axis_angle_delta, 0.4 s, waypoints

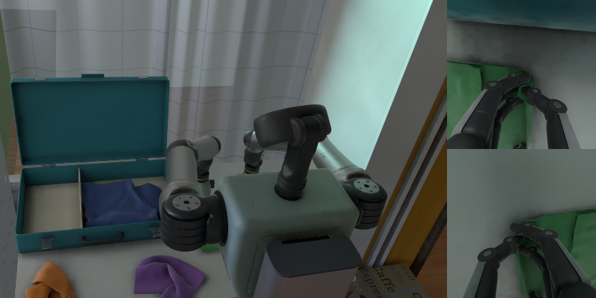R 628 -179 19, -10 -1 -100, -100 0 10, 1, tips 0 -6 144, 23 -9 140, 0 13 147, -23 -1 144. L 609 30 19, -9 -2 -100, 100 1 -9, 2, tips 0 9 145, 23 5 143, 0 -11 147, -23 1 145. Base. Camera -677 455 1320, 75 -29 -59, -26 -96 13

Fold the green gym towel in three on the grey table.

right position: -0.2 -0.1 0.3; rotation: -0.88 -0.14 -0.46 0.2; gripper: 0.0; thumb: 0.0 2.5 -1.6; index: 0.0 -0.1 -0.1; middle: 0.0 -2.1 -0.9; ring: 0.0 -0.9 -0.5
left position: -0.1 0.1 0.2; rotation: 0.87 0.29 0.41 0.2; gripper: 0.0; thumb: 0.0 -2.6 -1.6; index: 0.0 0.5 -0.3; middle: 0.0 1.8 -0.8; ring: 0.0 1.1 -0.6
base: 0.0 0.0 0.0
